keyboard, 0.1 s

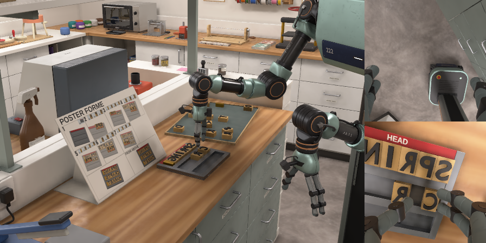R 67 695 1613, -1 100 0, 21 0 98, 34, tips 0 -26 145, 12 25 147, -12 25 147. L 338 654 1107, 0 100 0, -41 0 91, 126, tips 0 75 145, 12 -74 147, -12 -74 147. Base. Camera 760, 0 36 93, 100 0 0

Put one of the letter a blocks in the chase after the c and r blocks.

R> d4 w25 q9
